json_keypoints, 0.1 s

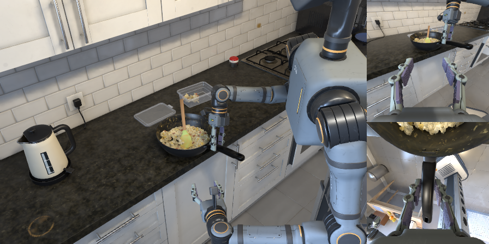R 356 -224 95, 4 33 -94, -68 -68 -27, 29. L 396 67 150, 24 -96 -15, -97 -24 0, 67. Camera 367 845 999, 10 -80 -59, -100 -9 -4
{"right": {"points": [351.3, -263.9, 207.8, 373.0, -207.1, 101.5, 339.3, -240.5, 88.2]}, "left": {"points": [366.9, 182.1, 168.1, 353.9, 56.6, 149.5, 437.9, 77.7, 149.7]}}

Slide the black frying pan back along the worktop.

{"right": {"points": [333.3, -296.6, 207.3, 334.6, -249.2, 96.6, 324.1, -265.4, 91.4]}, "left": {"points": [367.0, 182.0, 168.2, 354.1, 56.5, 149.4, 438.0, 77.6, 149.6]}}
